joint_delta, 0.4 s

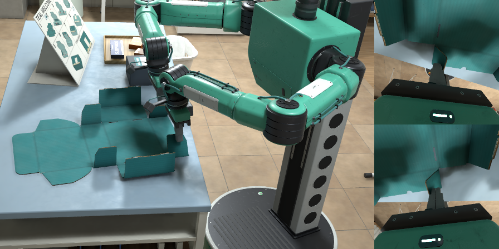R joints 86 36 -85 110 -85 94 -97, 503 -118 68, -13 2 -99, -15 -99 0, 0. L joints 95 30 -96 102 99 -89 63, 538 91 68, -13 3 -99, -15 -99 -1, 0. Torso joints 579. Camera 1211 1299 993, -42 -73 -54, -89 45 8

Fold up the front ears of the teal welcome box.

R471466481479463474510506 L468469488489471525520506
